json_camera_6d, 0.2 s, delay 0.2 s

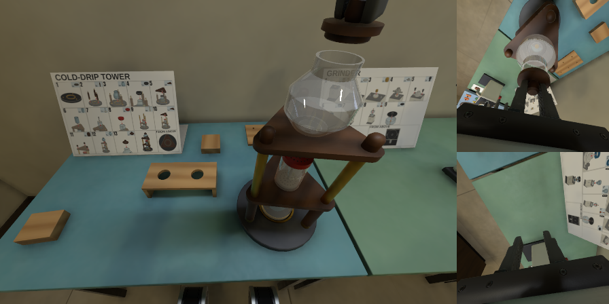R 482 -127 328, 17 69 70, 4 -72 70, 38. L 137 -154 177, 32 50 80, -52 -62 59, 21. Base. Head 0 46. Camera 495, 0 -69 -72
{"right": {"position": [0.482, -0.127, 0.328], "rotation": [-0.984, 0.092, 0.151, 0.039, -0.717, 0.696], "gripper": 0.038}, "left": {"position": [0.137, -0.154, 0.177], "rotation": [-0.793, 0.606, -0.065, -0.520, -0.616, 0.592], "gripper": 0.021}, "base": [0.000, 0.000, 0.000], "head": [0.000, 0.803]}

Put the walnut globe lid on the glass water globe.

{"right": {"position": [0.482, -0.127, 0.328], "rotation": [-0.984, 0.092, 0.151, 0.040, -0.717, 0.696], "gripper": 0.038}, "left": {"position": [0.139, -0.148, 0.183], "rotation": [-0.809, 0.586, -0.046, -0.490, -0.629, 0.604], "gripper": 0.000}, "base": [0.000, 0.000, 0.000], "head": [0.000, 0.804]}
